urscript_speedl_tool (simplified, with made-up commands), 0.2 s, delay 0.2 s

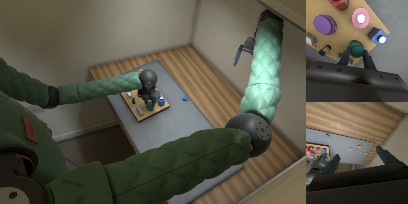R 411 717 678, -11 96 -25, 85 -3 -52, 110. L -26 1013 697, 2 100 0, 84 -2 -54, 37. Camera 1085, -1 82 57, 100 1 0

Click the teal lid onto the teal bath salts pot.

right: speedl(in_tool([0.000, 0.000, 0.000, 0.00, 0.00, 0.00]), a=5)
right: rq_move(0)
left: speedl(in_tool([0.000, -0.001, 0.019, 0.00, 0.00, 0.00]), a=5)
left: rq_move(192)
